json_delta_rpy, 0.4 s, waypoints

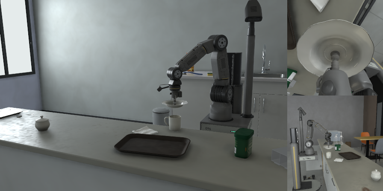R 340 -219 148, -1 0 -100, -81 -59 0, 0. Base. Camera 1840 343 515, -87 -45 -18, -45 89 -2

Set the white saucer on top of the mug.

{"arm": {"position": {"x": 0.5, "y": 0.3, "z": -22.5}}, "base": {"forward": 0.0, "left": -0.2, "turn_left": 0.0}}
